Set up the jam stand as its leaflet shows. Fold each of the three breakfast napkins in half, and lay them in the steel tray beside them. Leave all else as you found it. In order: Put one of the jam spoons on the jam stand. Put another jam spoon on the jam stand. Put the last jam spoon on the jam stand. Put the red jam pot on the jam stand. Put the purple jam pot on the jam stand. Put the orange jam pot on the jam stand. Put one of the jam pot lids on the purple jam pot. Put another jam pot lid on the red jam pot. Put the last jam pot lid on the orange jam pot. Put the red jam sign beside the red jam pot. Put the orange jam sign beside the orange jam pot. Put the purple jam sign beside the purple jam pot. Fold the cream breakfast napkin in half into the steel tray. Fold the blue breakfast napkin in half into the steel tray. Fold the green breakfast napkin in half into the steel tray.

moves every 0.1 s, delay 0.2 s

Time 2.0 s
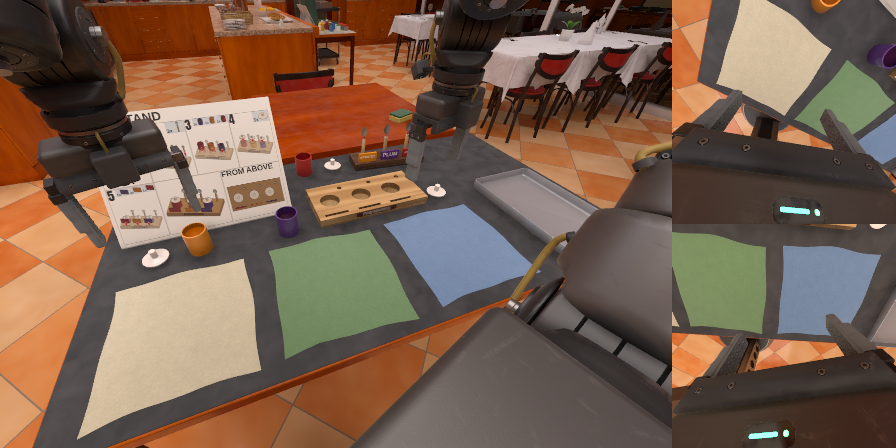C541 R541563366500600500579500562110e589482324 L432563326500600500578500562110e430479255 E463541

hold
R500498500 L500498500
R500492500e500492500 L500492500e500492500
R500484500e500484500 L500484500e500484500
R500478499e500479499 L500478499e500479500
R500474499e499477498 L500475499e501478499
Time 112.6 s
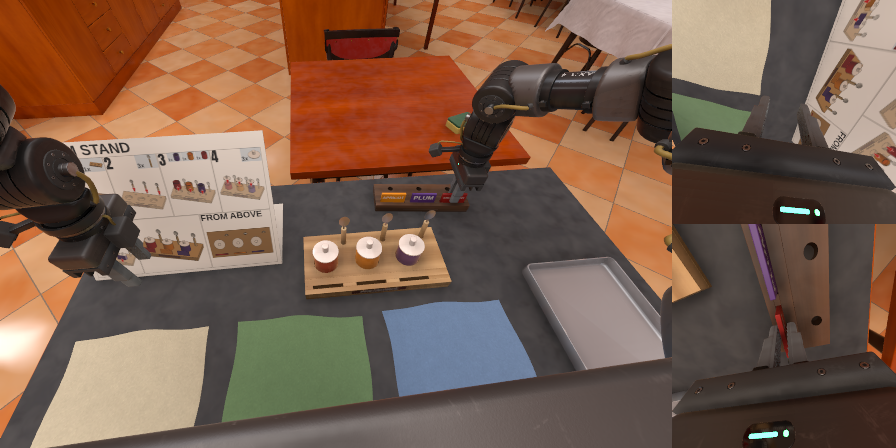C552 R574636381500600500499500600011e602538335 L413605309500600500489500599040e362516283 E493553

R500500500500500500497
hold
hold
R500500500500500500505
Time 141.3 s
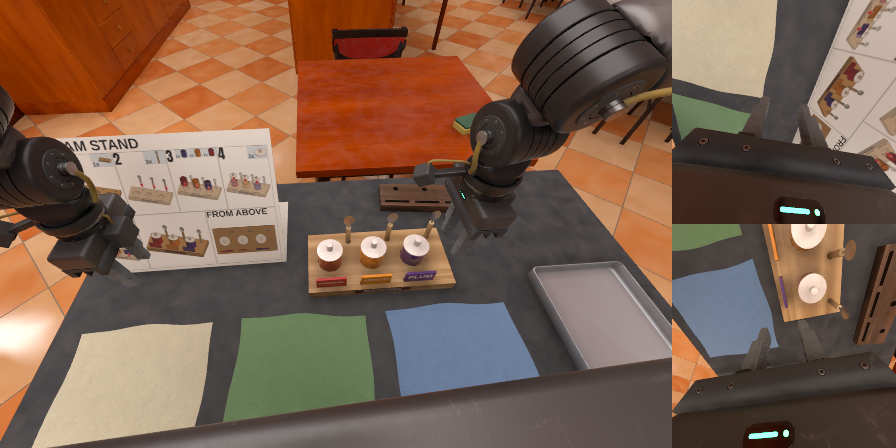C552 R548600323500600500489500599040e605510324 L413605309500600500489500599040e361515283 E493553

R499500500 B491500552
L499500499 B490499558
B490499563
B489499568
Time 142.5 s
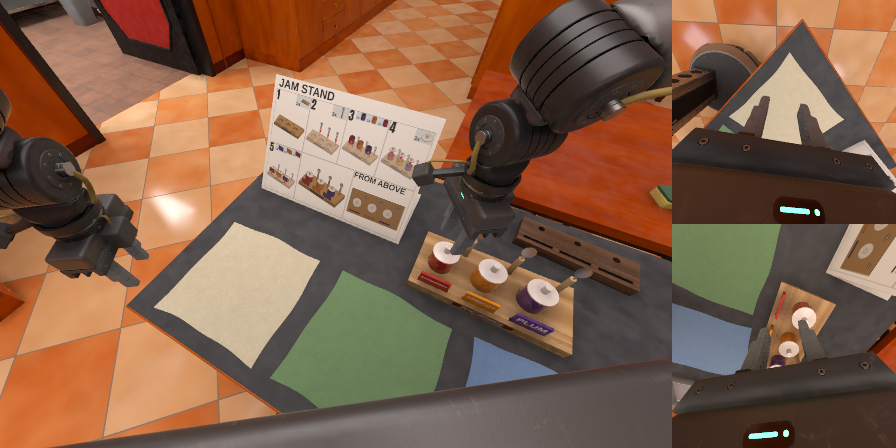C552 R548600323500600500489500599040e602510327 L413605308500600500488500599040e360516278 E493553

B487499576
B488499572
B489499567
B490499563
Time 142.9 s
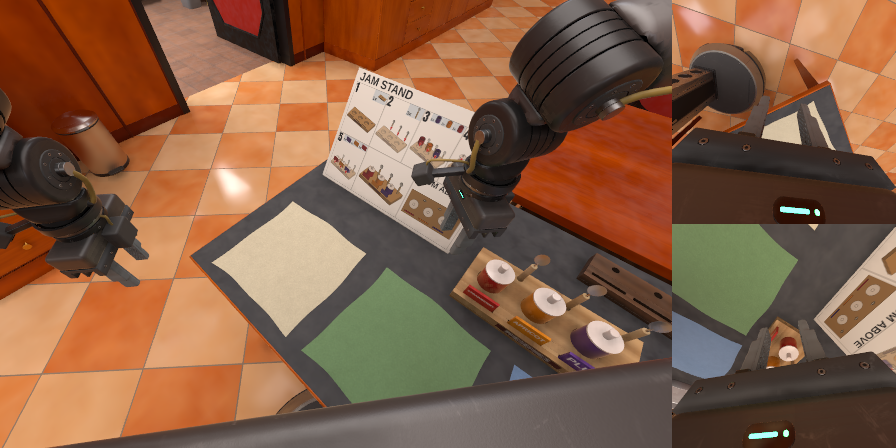C552 R547600323500600500489500599040e605510325 L413605308500600500488500599040e361516283 E493553

L501500500 B491499556
R501500499 L501500500 B492499549
B493499542
B494499535
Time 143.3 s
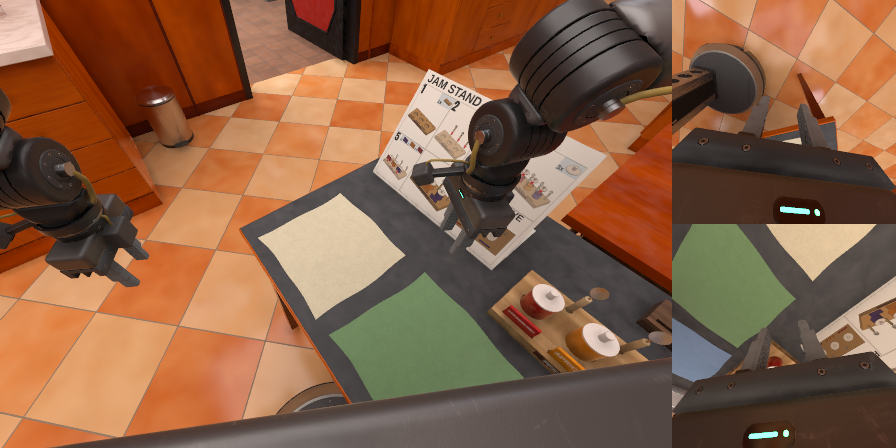C552 R547600323500600500489500599040e605510325 L413605308500600500488500599040e362516283 E493553

B495500526
R501500500 L501500501 B497500518
B499500510
B498500501
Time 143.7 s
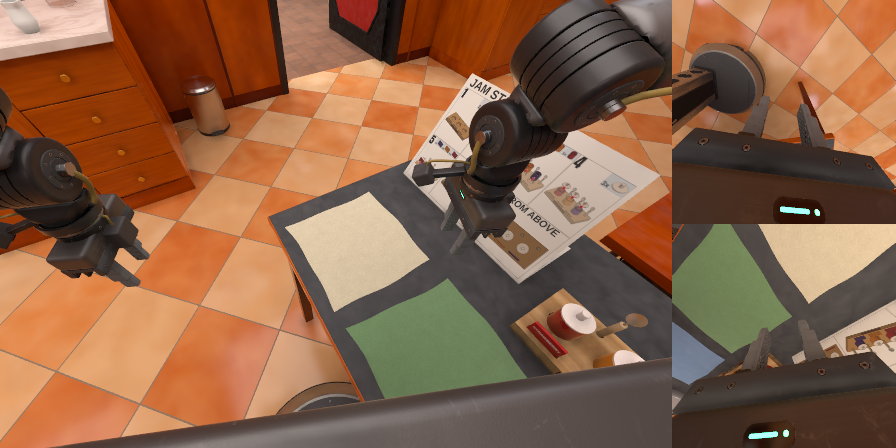C552 R548600323500600500489500599040e605510325 L413605309500600500488500599040e362516283 E493553

B495500488
R501500499 B491500471
R502499498501500500500 L502498499 B486500455
R503500498 L503498500500501500500 B481501443
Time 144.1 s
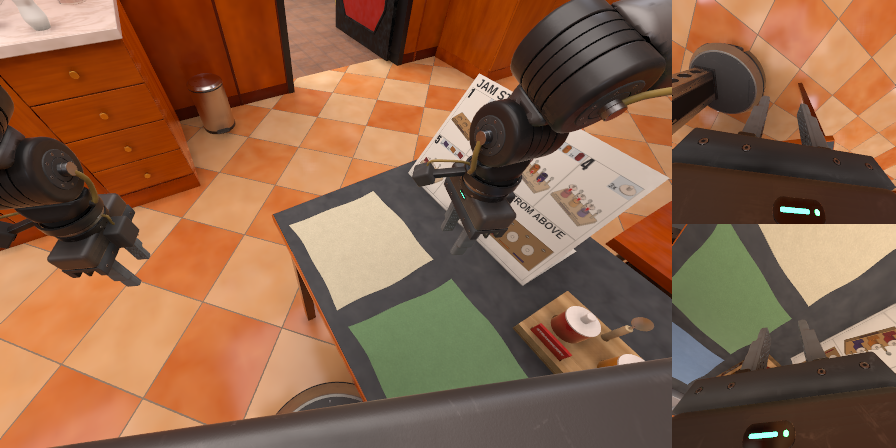C553 R548600323500600499489501599040e606510324 L413605309500600500488500599040e362515283 E493553

B478501434
B477501430
R500499499 B477501430
B478501433
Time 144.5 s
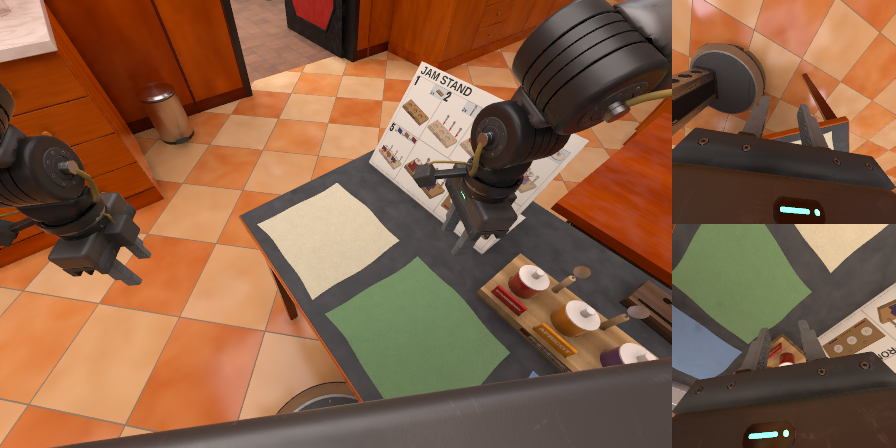C552 R548600323500600500489500599040e605510324 L414605309500600500489500599040e362515283 E493553

B480501439
B484501449
R499500501 B489501464
L499501500 B494500482
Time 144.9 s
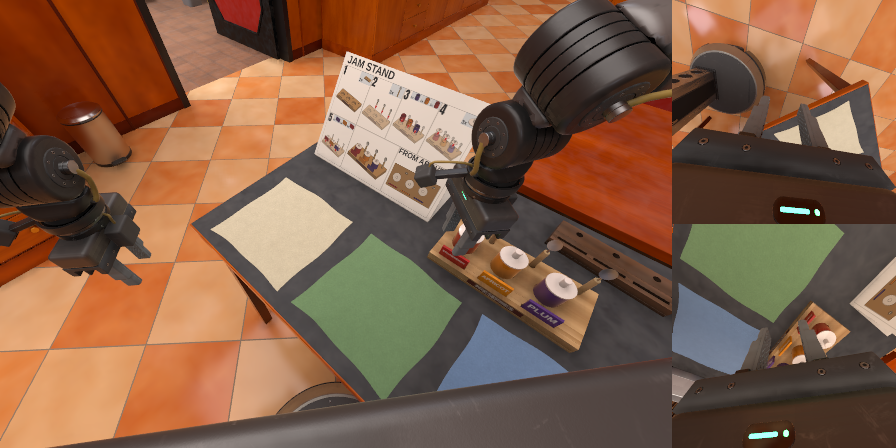C552 R548600323500600500489500599040e606510324 L414605309500600500489500599040e362515284 E493553

hold
R497500501 L497501500
hold
hold
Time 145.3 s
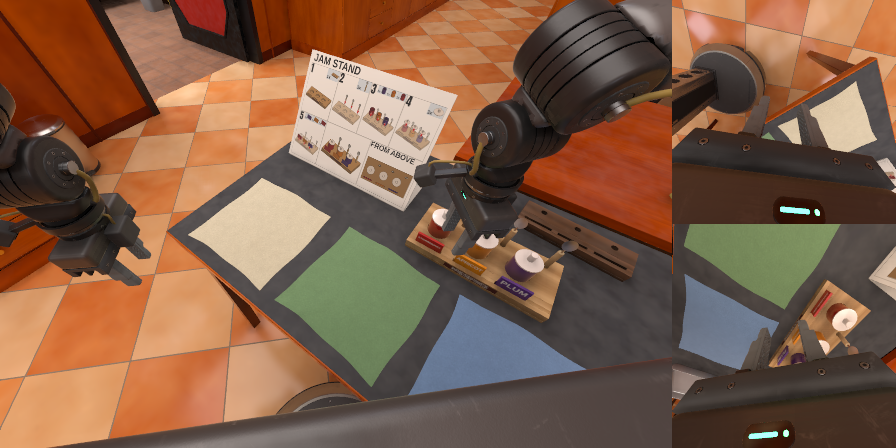C552 R548600323500600500488500599040e605510324 L413605309500600500489500599040e362515284 E493553

hold
hold
hold
R492501503 L501502505500501500500
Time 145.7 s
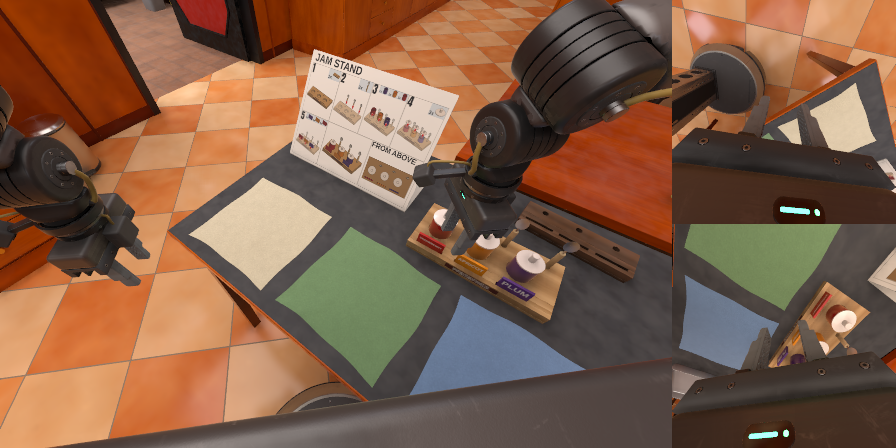C552 R548600323500600500489500599040e605510324 L413605309500600500489500599040e361516283 E493553

R485503505 L502503509500503500500
R477505508 L503504514500505500500
R470506511 L504505518500505500500
R464507513 L505506522500506500500
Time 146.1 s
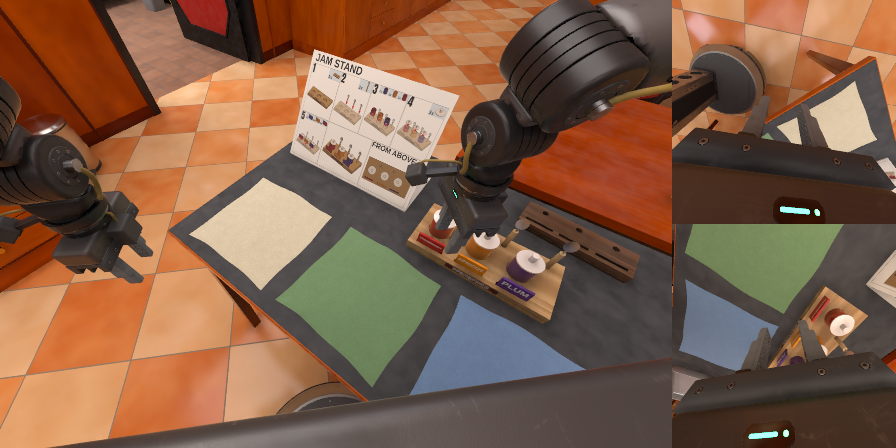C552 R544600324500600500488500599040e602510327 L414606311500600500491500600040e362516285 E493553

R460508515 L506508525500508500500
R458509516e457503514 L507508528501509500500
R456509516 L507509531501509500500
R456508515 L507509532500510500500
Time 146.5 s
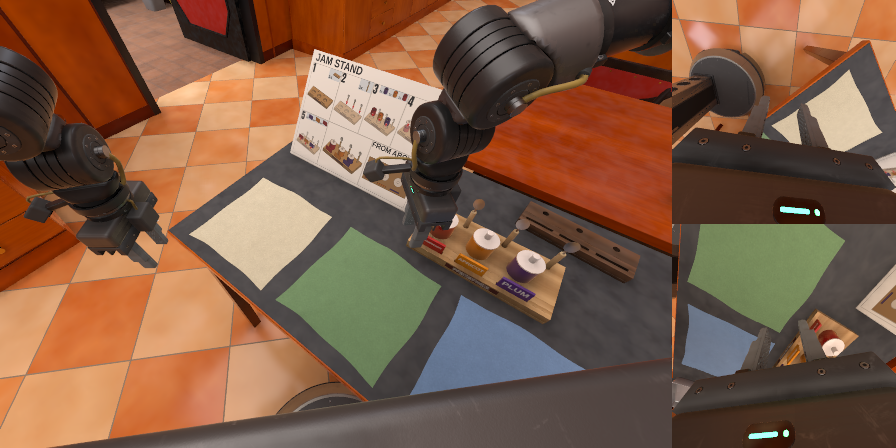C552 R527604330500600500489500599040e581512335 L416609322500600499503501600040e368519293 E493553

R457509515 L508509531500510500503
R459509515 L508509532501510500500e519503517
R463510513500502501500 L508509532501510500500
R469510511501507501500 L508508531501509500500
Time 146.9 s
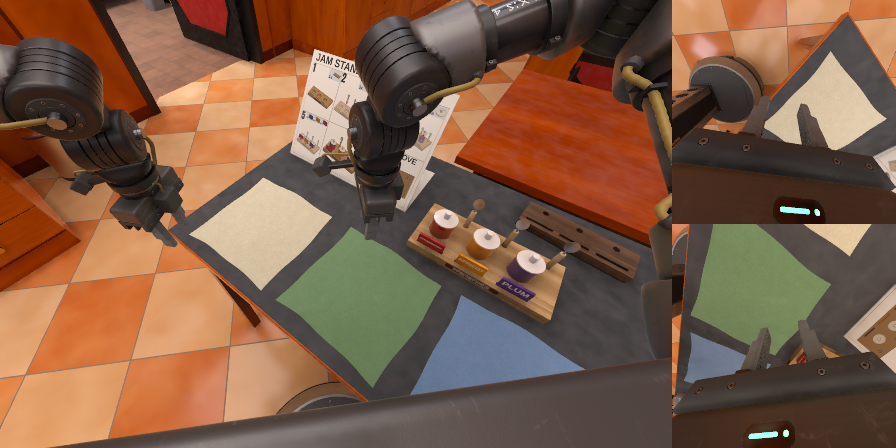C552 R510608336500600500489500599040e566515338 L419612334500600499516501599041e374521299 E493553

R474510509501512500500 L508509531500509500500
R477511508500514500500 L508509532500510500500
R479512507500514501503 L508509532501510500500
R480512507501514501500 L508509532501510500500
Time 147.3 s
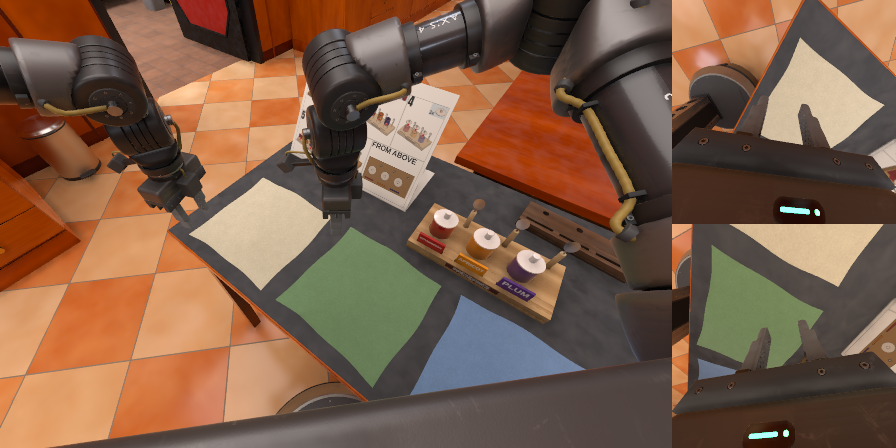C552 R495612341500600500499500600040e552520339 L422616348500600499530501595043e383523307 E493553

R480511506501514500500 L508509531501510500500
R480511506500515500500e478509498 L508509531501510500500
R480512506500514500500 L507510530501509500500
R480511506501514500500 L506513526500509500500
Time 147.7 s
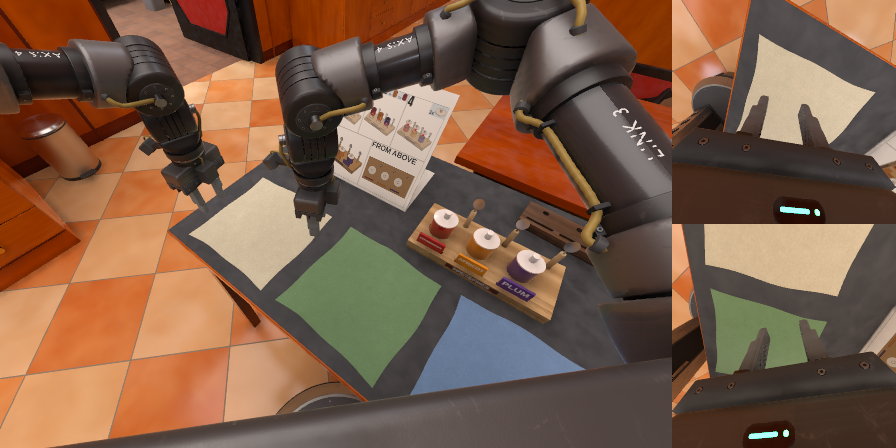C552 R485618344500600500523500597043e540526339 L425621364500600500546500589043e397528316 E493553

R479511506501514500500 L505516522500508500500
R480512506500514501500 L504520515501505500500
R481514506500514501500 L502522510
R484518505500512500500 L500523505
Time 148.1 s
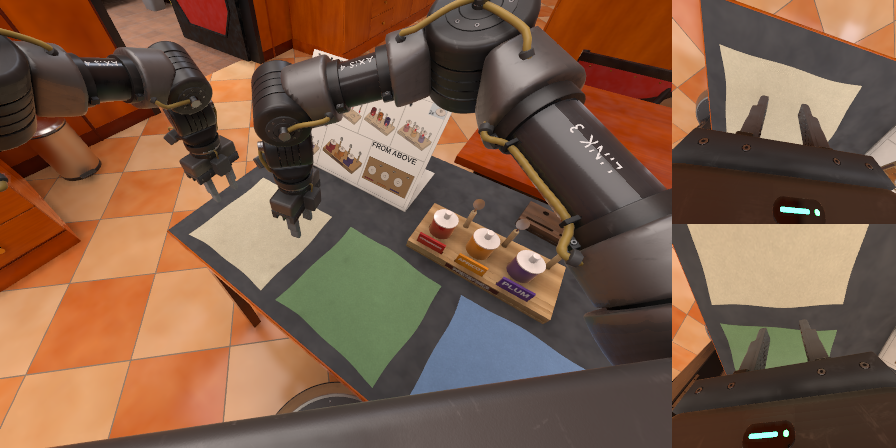C552 R477623346500600500541500591043e533531338 L427626374500600499557501582043e406533321 E493553

R488522504500508500500 L501522502
R493526502501504500500 L501520500
R498528501 L501518500
R499525500 L500515500
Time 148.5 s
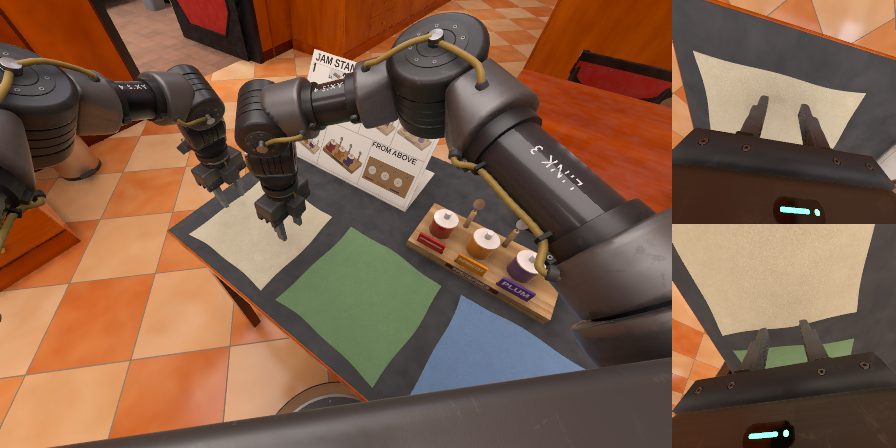C552 R470630349500600500556500583043e525539336 L428636377501600500558500582043e410540323 E493553

R500521500 L500512500
R500516500 L500509500
R500511500 L500506500
R500506500
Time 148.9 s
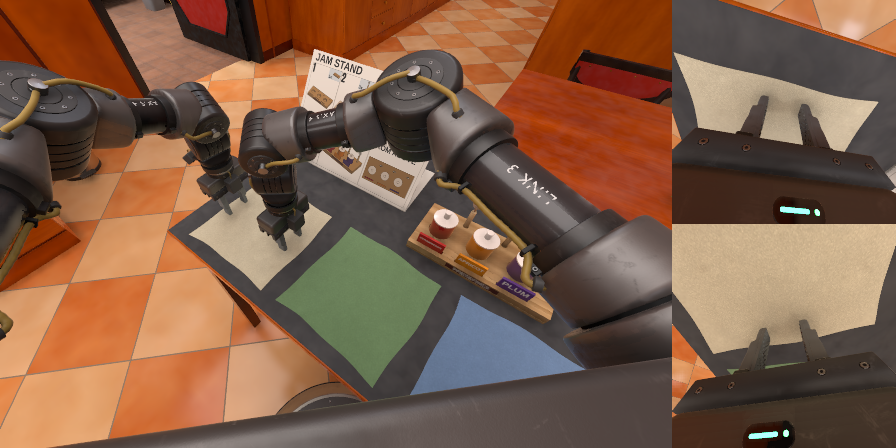C552 R469642349500600500557500582043e523547336 L428643377501600500558500582043e411545323 E493553

L500502500
hold
hold
R500501500500500500494 L500502500500500500494
hold
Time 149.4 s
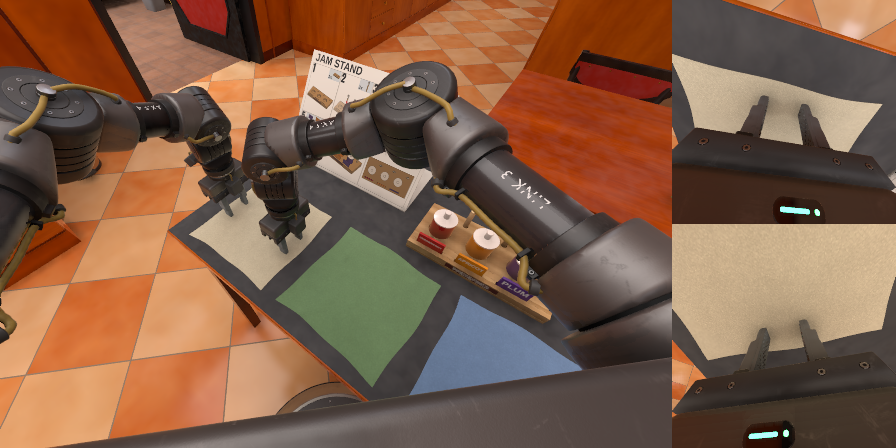C552 R469644349500600501557500582043e522549336 L428645377500600500558500582043e411546324 E493553

hold
hold
hold
hold
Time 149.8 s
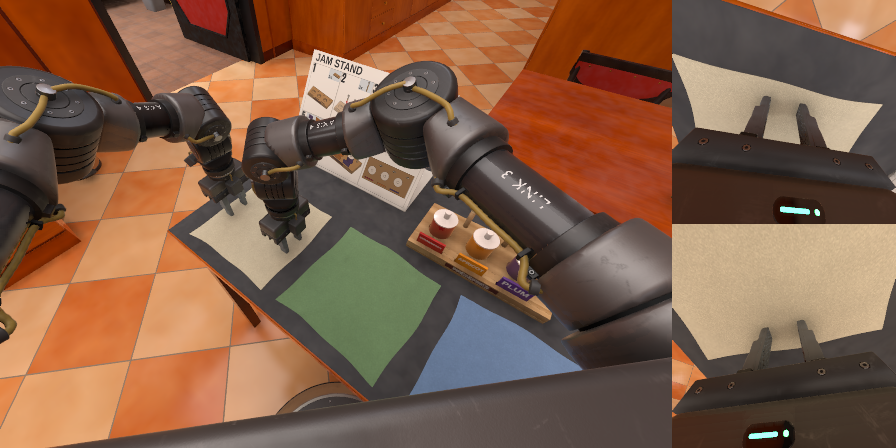C552 R469644349500600500557500582037e523549336 L428645377500600500558500582037e412546324 E493553

R500501500500500500494 L500502500500500500494
hold
hold
hold
R500501500500500500494 L501502500500500499494
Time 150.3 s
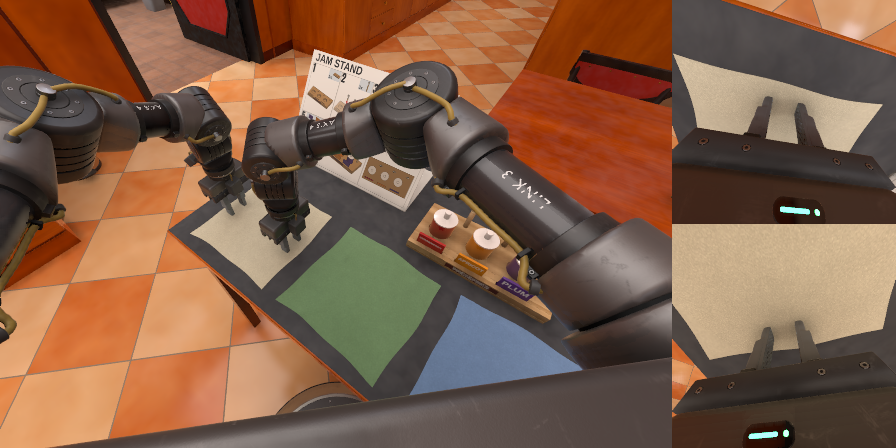C552 R469644349500600500557500582031e523549336 L428645377500600500558500582032e411546324 E493553

hold
hold
hold
R501501501500500500494 L501502500500500500494
hold
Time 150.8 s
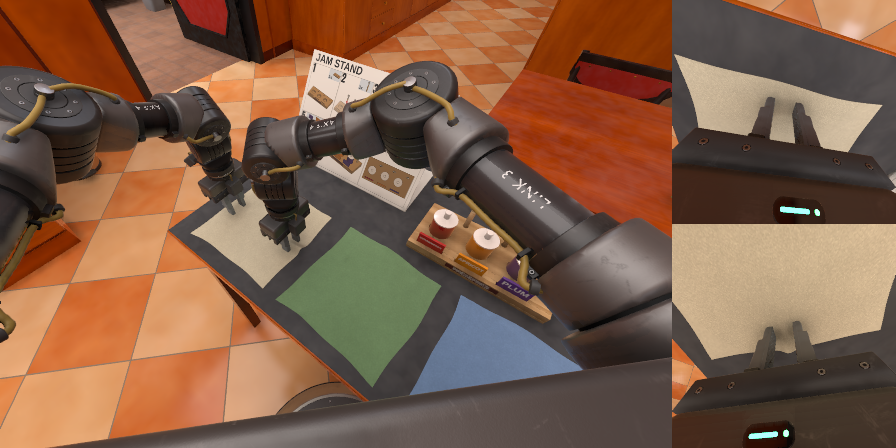C552 R469644349500600500557500582025e523549336 L428645377500600500558500582026e411546324 E493553

L501502501500500500497
hold
R500501500500500500494 L501502500500500499494
hold
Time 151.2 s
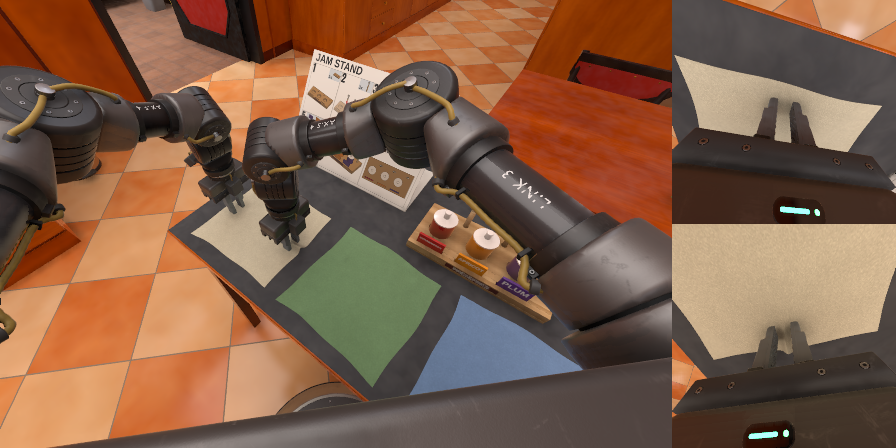C552 R469644349500600500557500582020e523549336 L428645377500600500557500582018e412546324 E493553

L500502500
hold
R500501500499500500495 L500502500500500500496
hold
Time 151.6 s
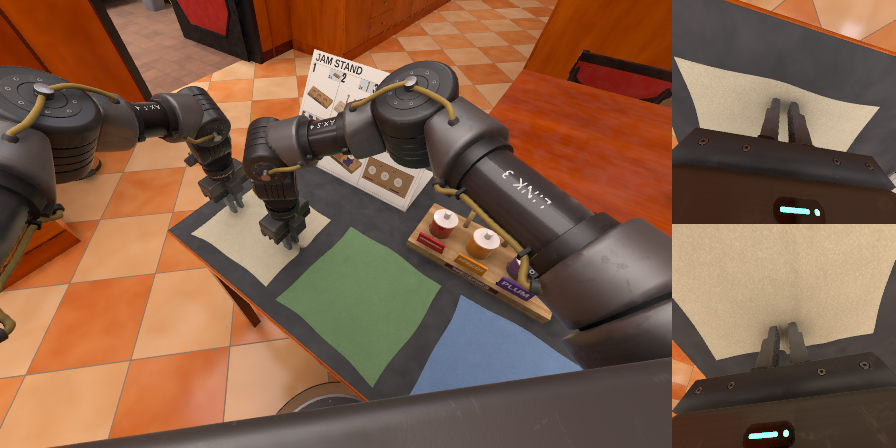C552 R469644349500600501557500582014e523549336 L428644377500600500558500582013e411546324 E493553

R500501500500500500497 L501502501500500500497
hold
R501501500500500500497
hold
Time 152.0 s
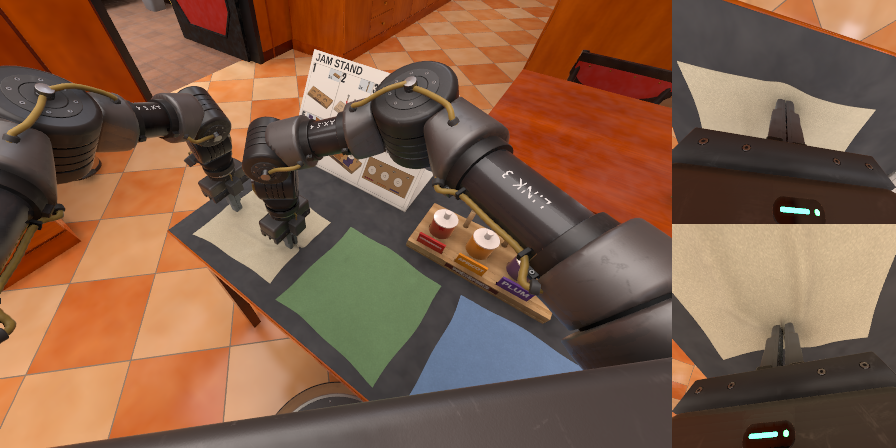C552 R469644349500600500557500582004e523549336 L428645377500600500557500582000e411546324 E493553

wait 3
R500501500500500499504
hold
L500502500
hold
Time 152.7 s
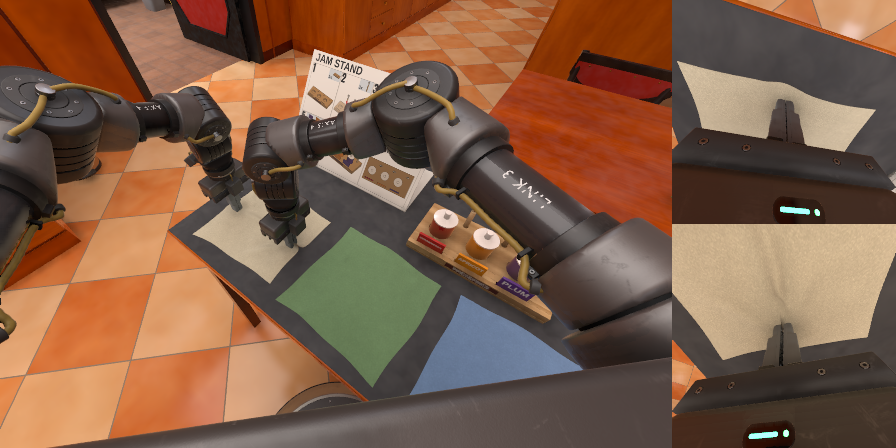C552 R469644349500600501557499582002e523549336 L428645377500600500557500582000e411546324 E493553

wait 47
L500498500
L500495501499500500525
L500492501
L500492500500500500540
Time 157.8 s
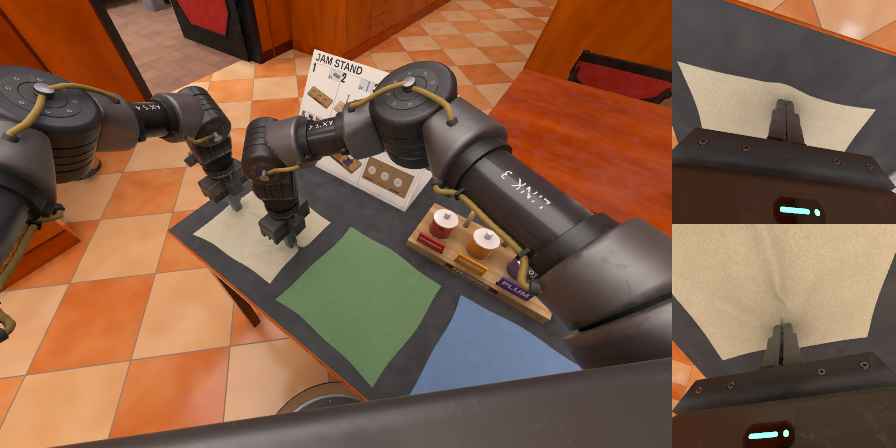C552 R469644349500600501557499582002e522549336 L428644377500600500558500582000e411546324 E493553

L500494500500500500540
L500496500500500500533
L500499500
L500501500
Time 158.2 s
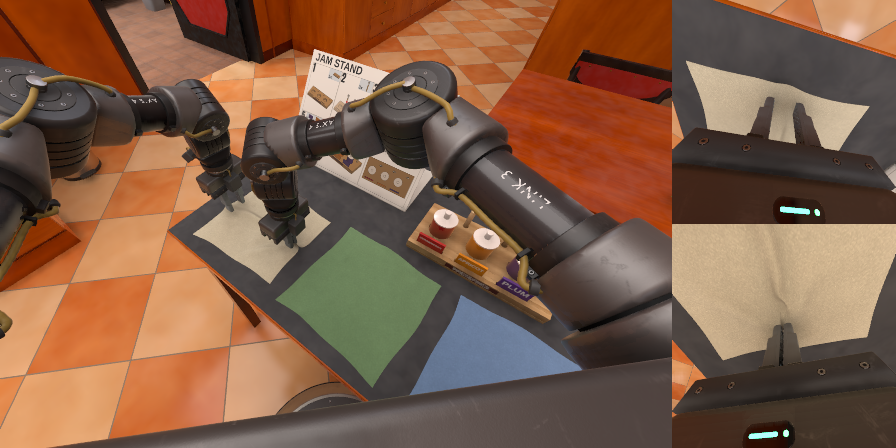C552 R469644349500600501557499582002e522549336 L428641377500600500558500582035e411544324 E493553

L500504500
L500505500
L500506500
L500507500
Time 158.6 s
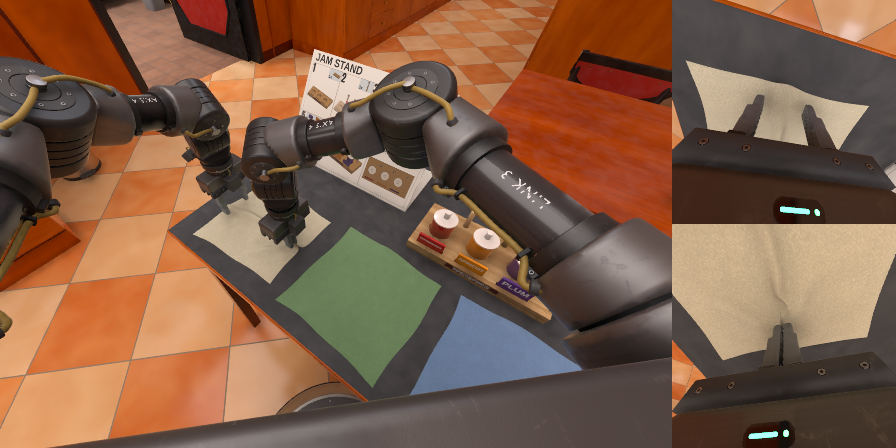C552 R469644349500600501557499582002e522549336 L428642377500600500558500582054e411544323 E493553

L500507500
L500505500
hold
L500503500
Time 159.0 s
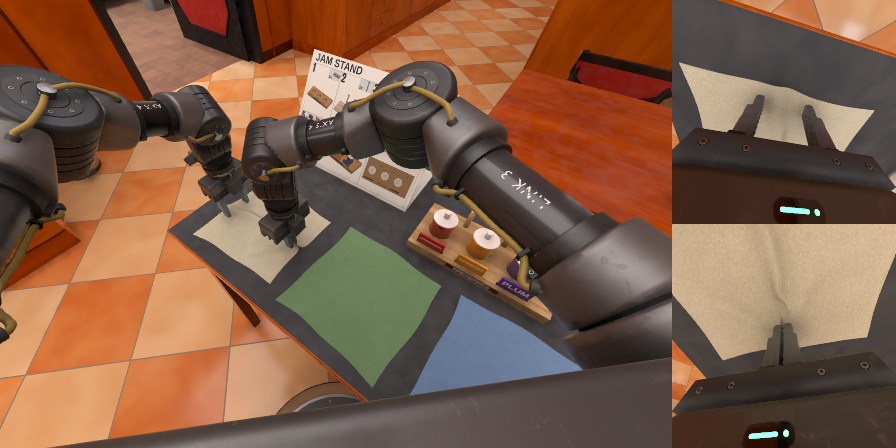C552 R469644349500600501557499582002e522549336 L428644377500600500558500582054e412546324 E493553

hold
hold
L500503500500500500494
hold
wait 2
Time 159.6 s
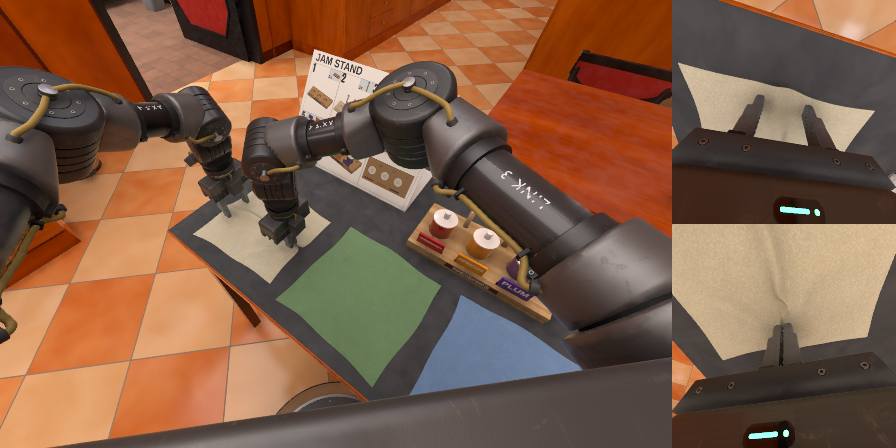C552 R469644349500600501557499582002e522549336 L428645378500600500557500582049e412546324 E493553

L500503500500501499494
hold
L500503500500500500500
hold
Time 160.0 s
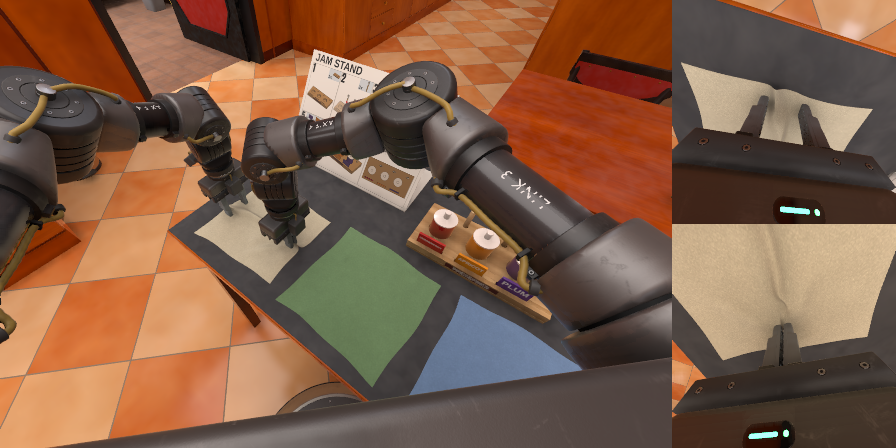C552 R469644349500600501557499582002e522549336 L428644377500600500558500581043e411546324 E493553

hold
L500503500500500500495
hold
L500503500500500499494
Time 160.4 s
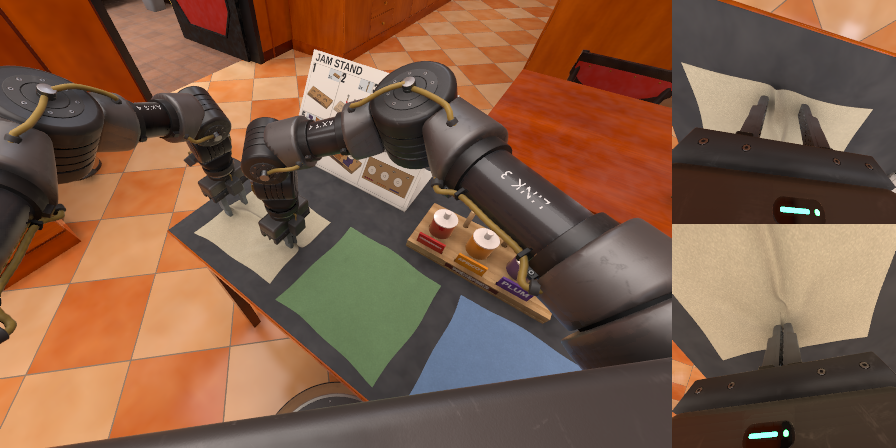C552 R469644349500600501557499582002e522549336 L428644377500600500558500582039e411546324 E493553

hold
hold
L501503500500500500495
hold
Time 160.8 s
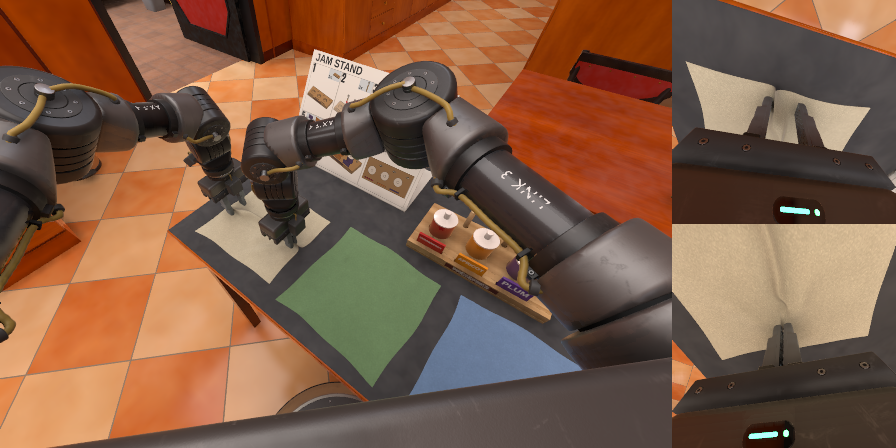C552 R469644349500600501557499582002e522549336 L428644377500600500558500582033e411546324 E493553

L501503501500500500494
hold
hold
L500503500500501499495
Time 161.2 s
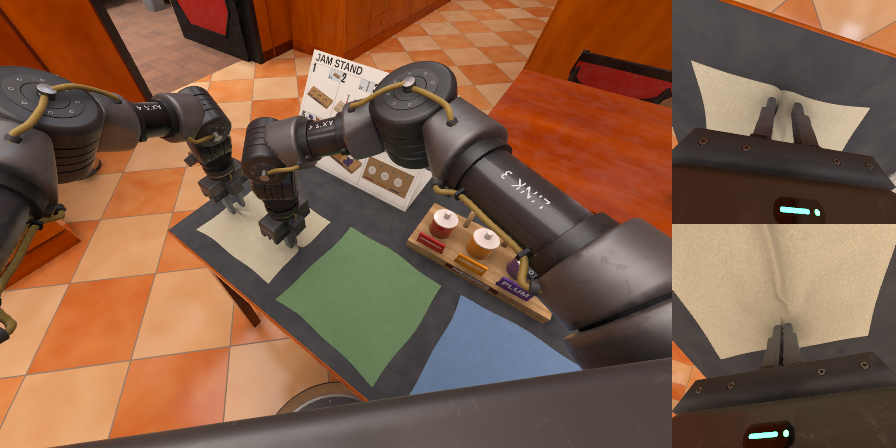C552 R469644349500600501557499582002e522549336 L428645377500600500557500582023e412546324 E493553

hold
hold
L500503500500500500494
hold
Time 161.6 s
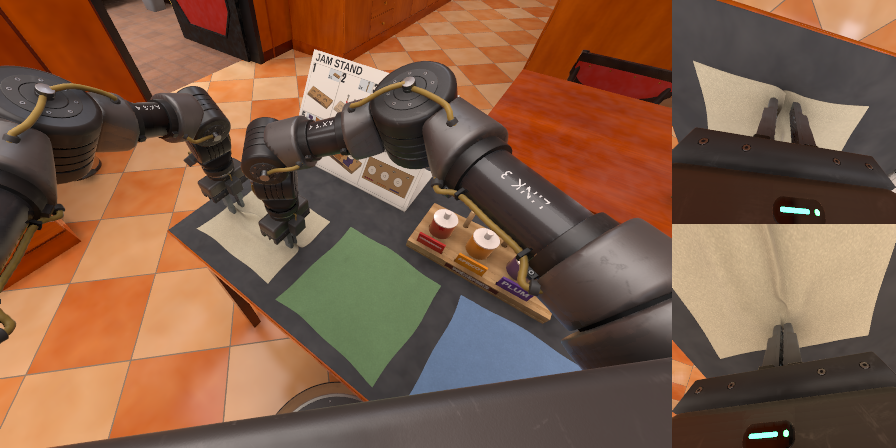C552 R469644349500600501557499582002e522549336 L428644377500600500558500581019e411546324 E493553

L501503501500500500496
hold
hold
L501503501500500499497
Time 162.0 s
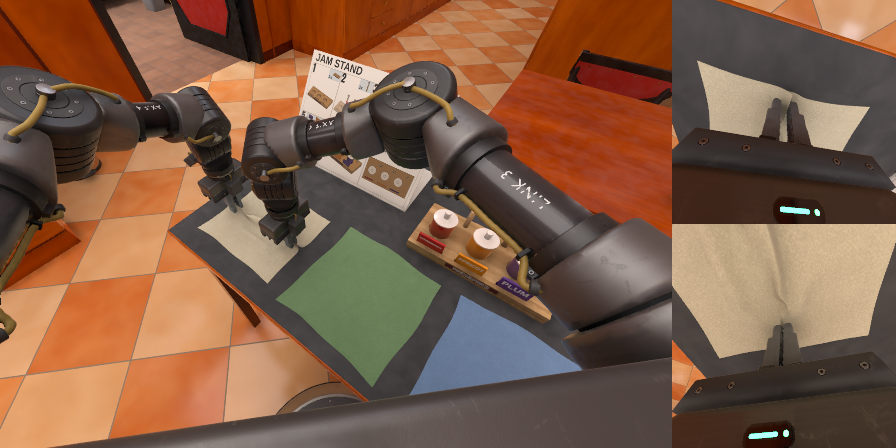C552 R469644349500600501557499582002e522549336 L428645377500600500558500582010e411546324 E493553

hold
L501503501500500500497
hold
hold
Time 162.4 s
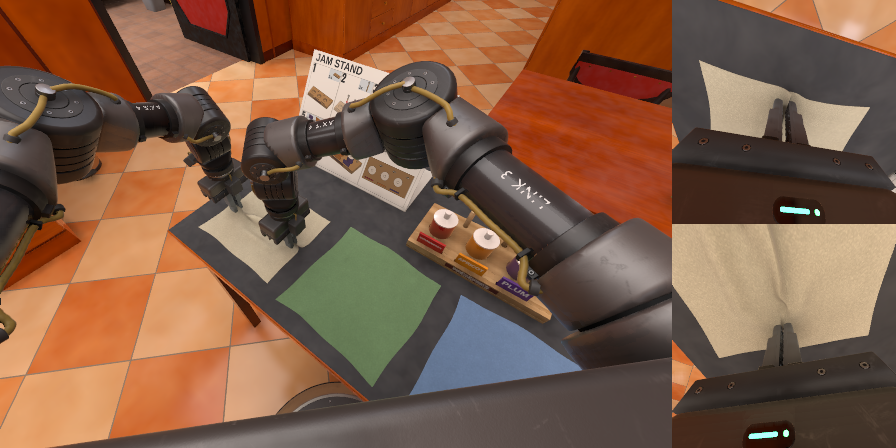C552 R469644349500600501557499582002e522549336 L428645377500600500557500582002e411546324 E493553

hold
L501503501500501499497
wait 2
L502503501500500500504
hold
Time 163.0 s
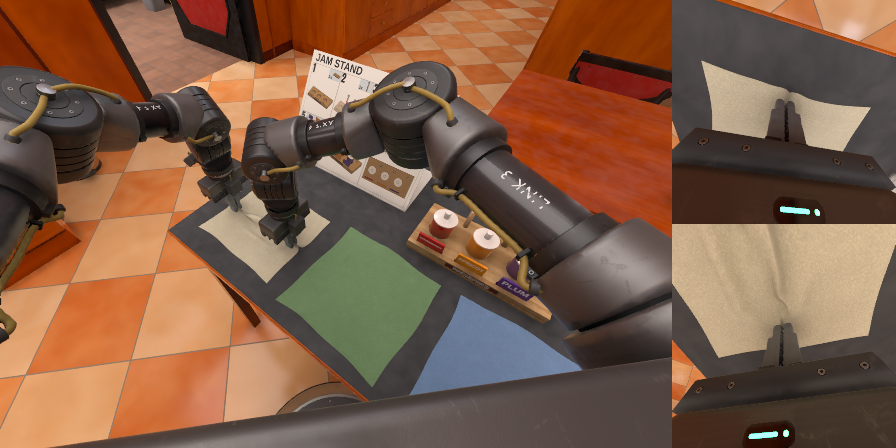C552 R469644349500600501557499582002e522549336 L428645377500600500558500582002e411546324 E493553

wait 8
L501500501
L501498501500500499511
L501497502
R501501500 L501498501500500500522
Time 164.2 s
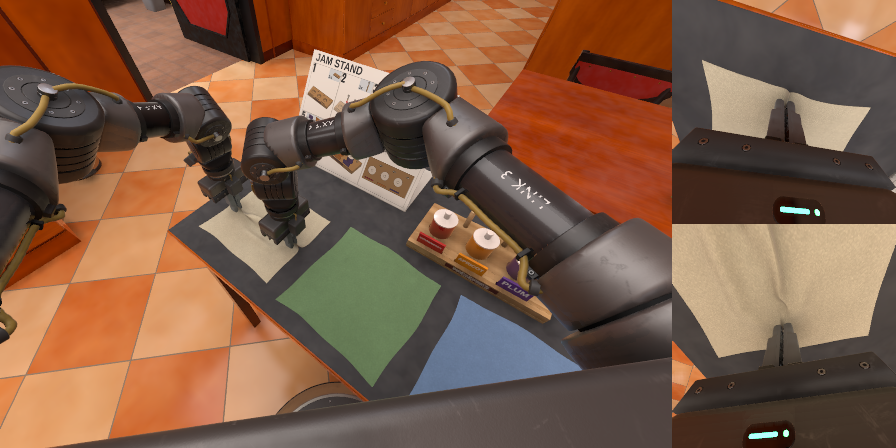C552 R469644349500600501557499582002e522549336 L428644377500600500558500582002e412546324 E493553

L502499502
L503499503
L503500504
L503501504
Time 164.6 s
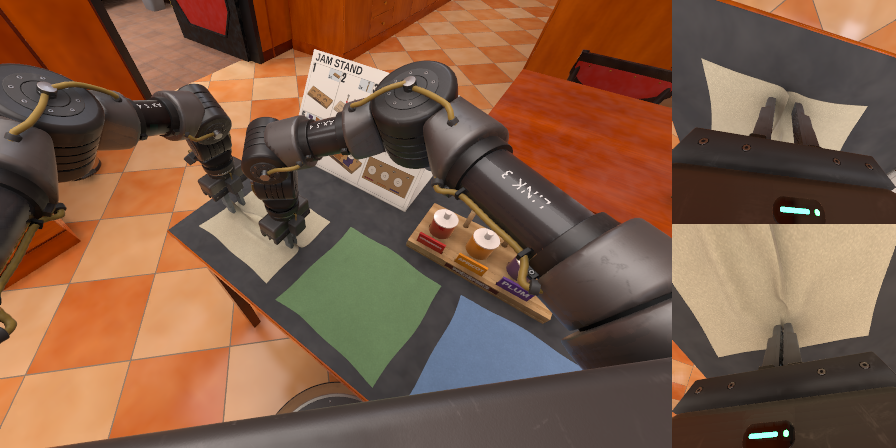C552 R469644349500600501557499582002e523549336 L428644378500600500558500582024e413546324 E493553

L502502502
L500502501
L500503500
L500503500
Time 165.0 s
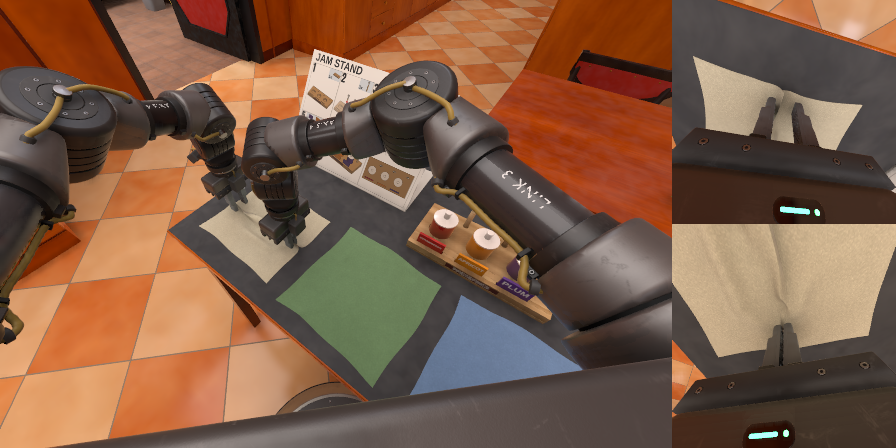C552 R469644349500600501557499582002e523549336 L430644379500600500558500582024e415547324 E493553

L500502500
hold
hold
L500502500500500500494
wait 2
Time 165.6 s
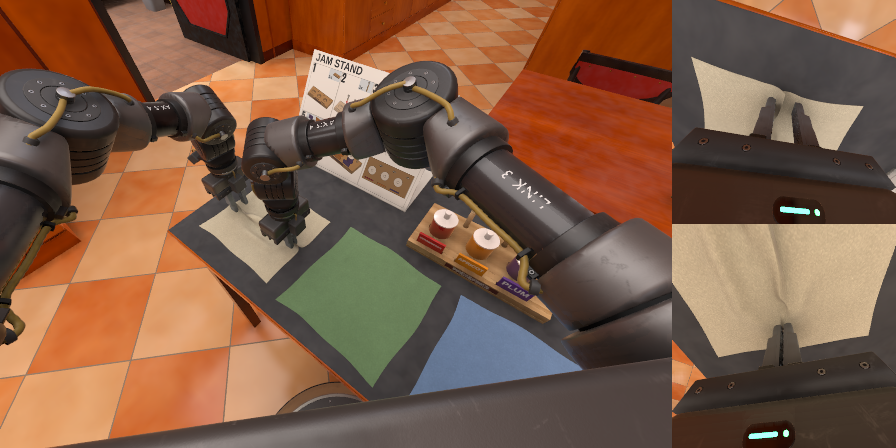C552 R469644349500600501557499582002e523549336 L429644379500600500558500582024e415547325 E493553

hold
L500502500500500500495
hold
hold
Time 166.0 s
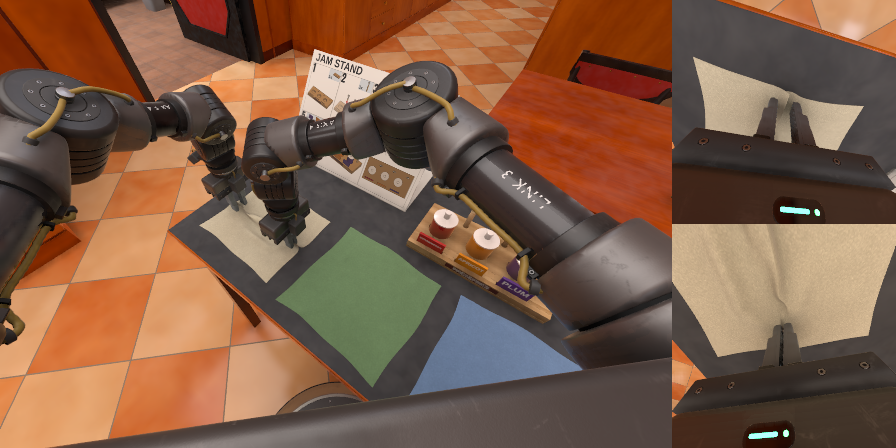C552 R469644349500600501557499582002e523549336 L429644379500600500558500582019e415547325 E493553

L501502500500500500495
hold
hold
L500502501500500499497
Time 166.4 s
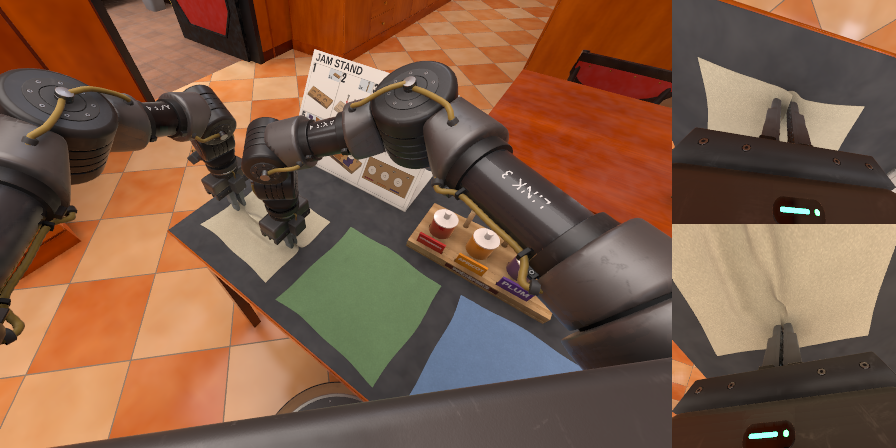C552 R469644349500600501557499582002e523549336 L429644379500600500558500582010e415547325 E493553

hold
L500502501500500500503
R500501500499500500500 L500502501500500500497
hold
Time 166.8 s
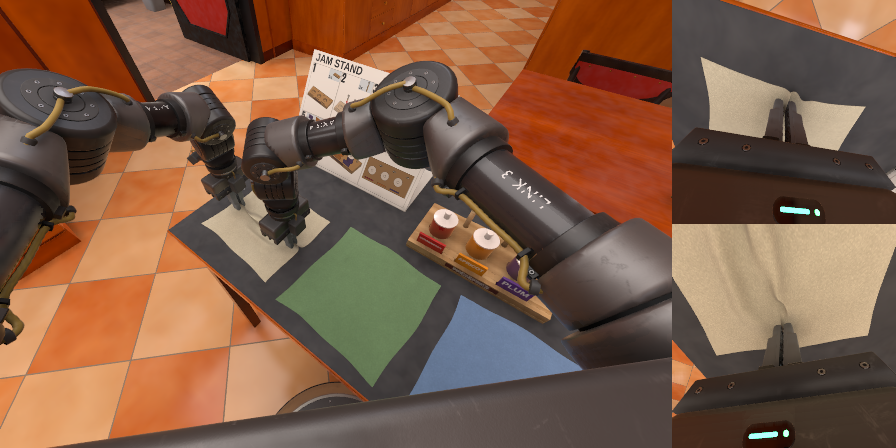C552 R469644349500600501557499582002e523549336 L429644379500600500557500582005e415547325 E493553

L500502500500500500497
hold
hold
L500502501500501500497
hold
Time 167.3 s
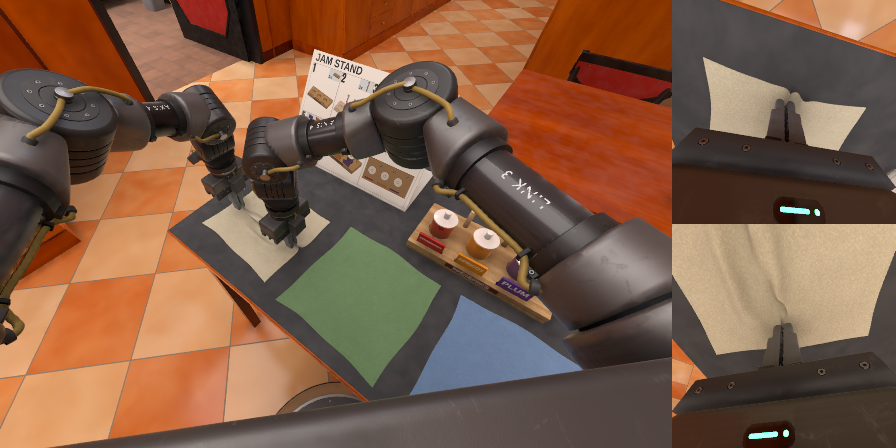C552 R469644349500600500557500582002e523549336 L429644379500600500557500582002e415547325 E493553

hold
L500502500500500500504
hold
hold
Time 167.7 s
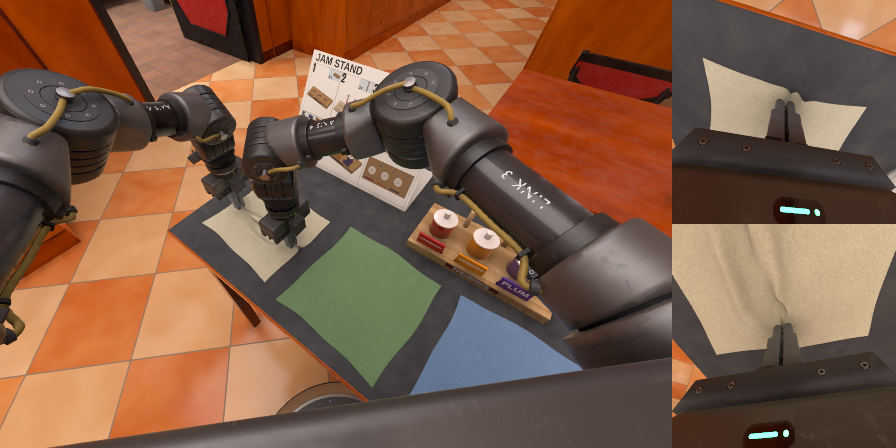C552 R469644349500600500557500582002e523549336 L429644379500600500558500581002e415547325 E493553

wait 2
R500497500e499494500 L501498500
R500491500 L501492500
R500483501 L500483500
R500476501 L500476500
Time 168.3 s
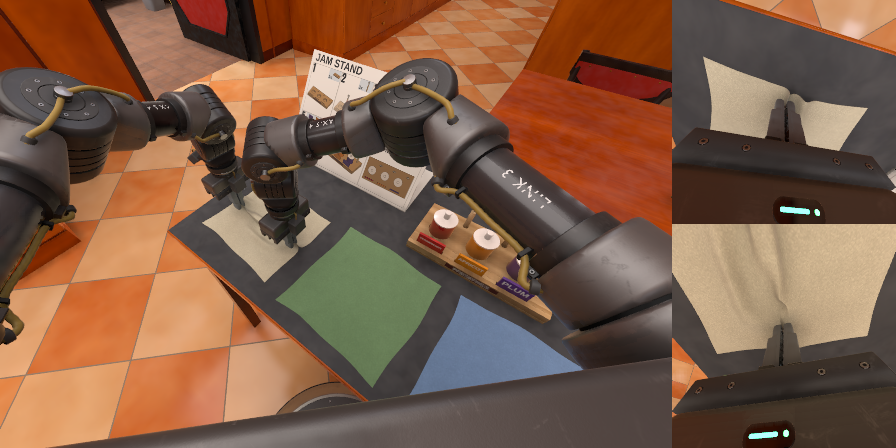C552 R469644349500600500557500582002e523548336 L430644379500600499558500581002e415547324 E493553

R500472500 L501472499
R500471499 L501471499
R500471500 L500471500
R501470500 L499470500
